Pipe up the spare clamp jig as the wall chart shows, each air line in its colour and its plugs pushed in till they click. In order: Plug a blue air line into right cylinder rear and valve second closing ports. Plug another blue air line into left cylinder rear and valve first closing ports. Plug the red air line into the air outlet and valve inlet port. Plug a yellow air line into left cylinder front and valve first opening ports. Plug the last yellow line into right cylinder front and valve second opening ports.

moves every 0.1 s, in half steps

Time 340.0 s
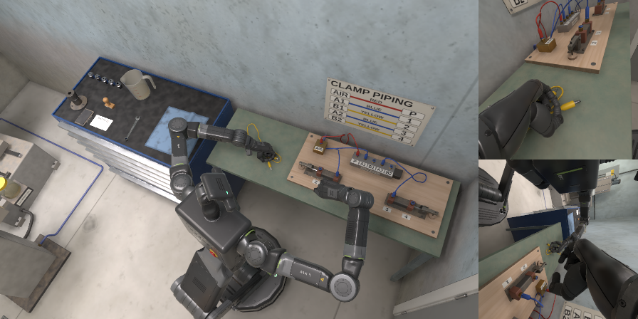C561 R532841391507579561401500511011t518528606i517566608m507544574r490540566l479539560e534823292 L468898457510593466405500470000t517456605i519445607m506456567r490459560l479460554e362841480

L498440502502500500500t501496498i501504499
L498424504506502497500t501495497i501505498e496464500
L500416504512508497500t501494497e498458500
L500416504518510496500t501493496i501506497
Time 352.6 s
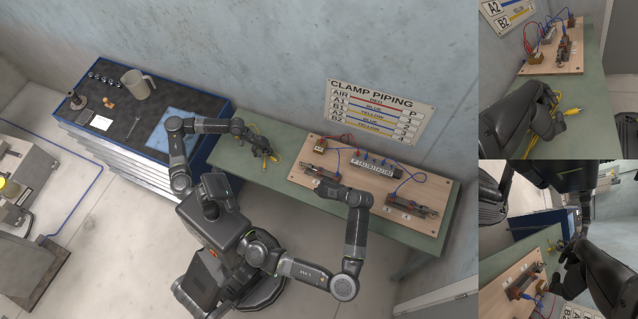C561 R532841391507579561401500511011t518528606i517566608m507544574r490540566l479539560e534823292 L462886458501593464400500497007t517469606i518437608m506457574r490460566l479461560e360837480

L500508498500504498500
L502518496500508498500e508504501
L501532492500514500500e516510502
L503542490500518500500e518520502
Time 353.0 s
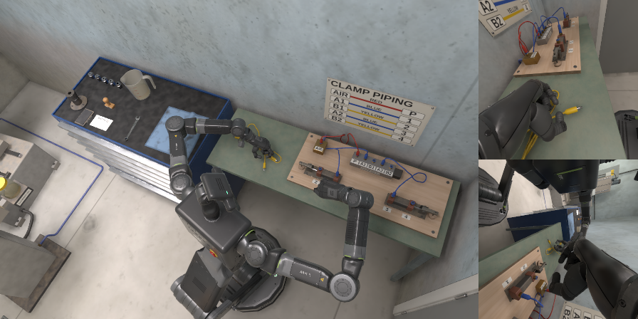C561 R532841391507579561401500511011t518528606i517566608m507544574r490540566l479539560e534823292 L462889457500593464400500502007t517469606i518437608m506457574r490460566l479461560e362838480

L501542492500514500500e520520502
L502530496500508498500
L500522498500504500500
L498516498
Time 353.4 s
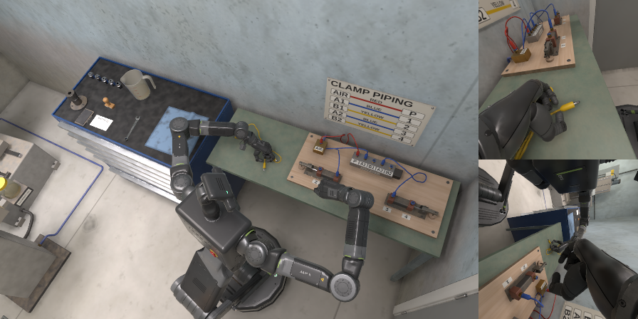C561 R532841391507579561401500511011t518528606i517566608m507544574r490540566l479539560e534823292 L463898456496593464401500511007t517469606i518437608m506457574r490460566l479461560e364842480

L498512500
L498508500
hold
hold
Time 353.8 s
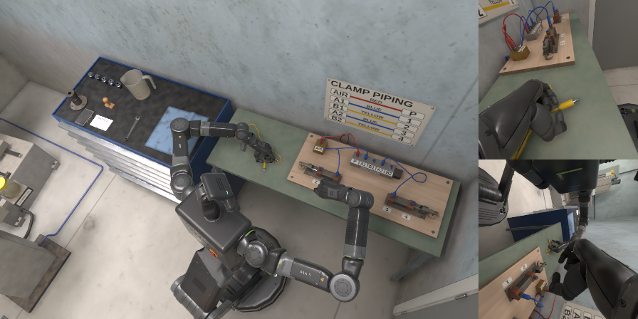C561 R532841391507579561401500511011t518528606i517566608m507544574r490540566l479539560e534823292 L463900456496593464401500511007t517469606i518437608m506457574r490460566l479461560e365843480

hold
Lt500495500i500505500
hold
hold
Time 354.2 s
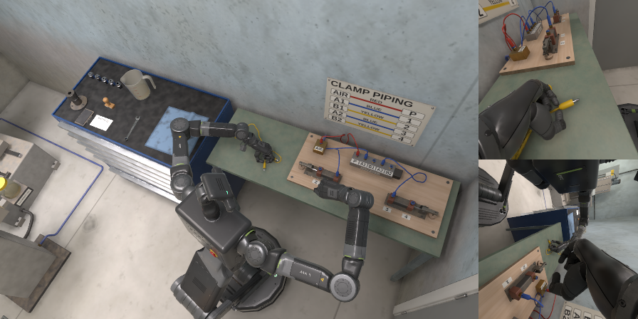C561 R532841391507579561401500511011t518528606i517566608m507544574r490540566l479539560e534823292 L463900456496593464401500511003t517466606i518440608m506457574r490460566l479461560e365843480

Li501505500
Lt500499500i501505500
Lt500499500i501505500
Lt500498500i500505499
